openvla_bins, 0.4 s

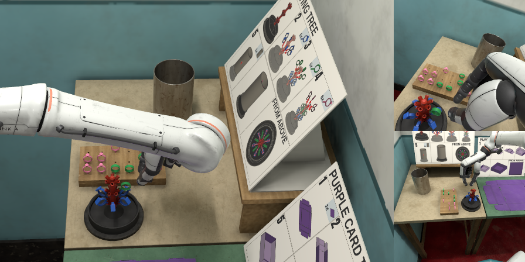R -112 87 1391, -39 65 65, 0 -71 70, 0, tips 21 50 176, 23 82 178, 9 62 106, -14 57 94, -30 55 84. Base. Camera 1157, 6 -72 -69

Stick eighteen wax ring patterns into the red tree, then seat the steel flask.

127 99 164 135 169 87 1 128 128 128 128 128 128 128 128 128 128 128 128 128 128 128 128 128 128
